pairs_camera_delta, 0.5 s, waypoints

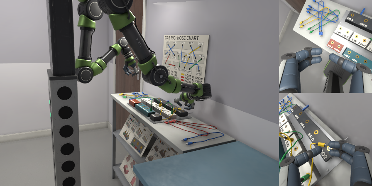R 283 88 1407, -5 52 85, 96 27 -10, 15, tips 0 -17 129, 12 15 130, -12 16 131. L -60 -126 1554, 3 78 62, 74 41 -54, 16, tips 0 17 129, 12 -16 131, -12 -16 131. Base. Camera 1334, 3 -97 -24

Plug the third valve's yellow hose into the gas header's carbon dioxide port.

R: position x=-4 y=-43 z=-111 rotation rx=-7.8 ry=+9.9 rz=+4.7 grip=+1 thumb thumb_x=+0 thumb_y=+1 thumb_z=+0 index index_x=+0 index_y=-1 index_z=+1 middle middle_x=+0 middle_y=-1 middle_z=+0 | L: position x=+68 y=+28 z=-33 rotation rx=+23.2 ry=+31.1 rz=+9.2 thumb thumb_x=+0 thumb_y=+1 thumb_z=+0 index index_x=+0 index_y=+1 index_z=+0 middle middle_x=+0 middle_y=+0 middle_z=+0 | base forward=+0 left=+0 turn_left=+0.0
